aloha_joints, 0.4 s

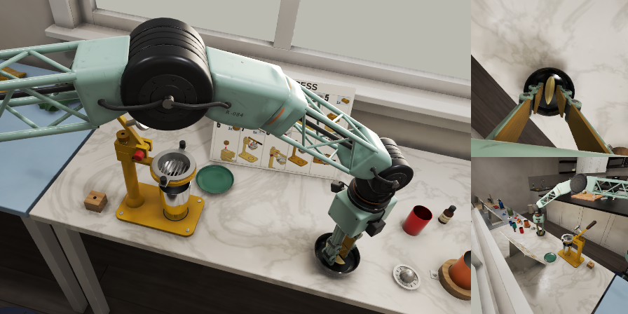R joints 68 77 47 0 57 -111, 434 -981 31, 0 0 -100, 69 -72 0, 36. Torso joints 255. Base. Camera -138 -768 879, 70 11 -71, 23 -97 8
[1.181, 1.337, 0.814, 0.003, 0.991, -1.946, 0.20, 0.255, 0.000, 0.000, 0.000]

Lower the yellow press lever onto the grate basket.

[1.180, 1.302, 0.841, 0.003, 0.998, -1.945, 0.20, 0.255, 0.000, 0.000, 0.000]
